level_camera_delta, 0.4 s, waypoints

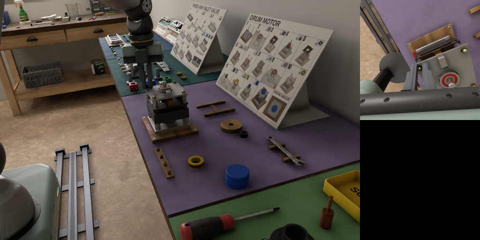R -119 307 838, 0 100 0, 100 0 -3, 9. Camera 442, -3 46 89, 100 7 0

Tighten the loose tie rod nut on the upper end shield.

R500500500500546500491
